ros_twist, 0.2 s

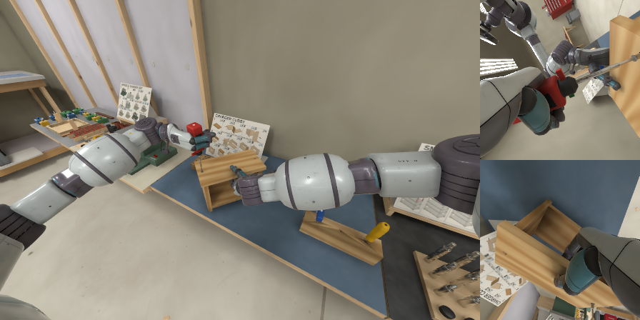R 718 227 968, 75 67 1, 1 0 -100, 11, tips 18 41 152, 26 72 154, 6 73 154. L 707 300 1139, 71 -70 -7, 69 71 -11, 0, tips 12 -56 140, 27 -38 131, 8 -44 97. Base. Head 18 37. Camera 201 26 1449, 76 25 -60, 31 -95 0

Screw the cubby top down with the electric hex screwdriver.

right_twist: {linear: {x: 0.000, y: 0.000, z: 0.000}, angular: {x: 0.00, y: 0.00, z: 0.00}}
right_gripper: {position: 0.000}
right_thumb: {thumb_x: 0.000, thumb_y: 0.000, thumb_z: 0.000}
right_index: {index_x: 0.000, index_y: 0.000, index_z: 0.000}
right_middle: {middle_x: 0.000, middle_y: 0.000, middle_z: 0.000}
left_twist: {linear: {x: 0.000, y: 0.000, z: 0.000}, angular: {x: 0.00, y: 0.00, z: 0.00}}
left_gripper: {position: 0.000}
left_thumb: {thumb_x: 0.000, thumb_y: 0.000, thumb_z: 0.000}
left_index: {index_x: 0.000, index_y: 0.000, index_z: 0.000}
left_middle: {middle_x: 0.000, middle_y: 0.000, middle_z: 0.000}
cmd_vel: {linear: {x: 0.000, y: 0.000}, angular: {z: 0.00}}
head: {pan: 0.00, tilt: 0.00}
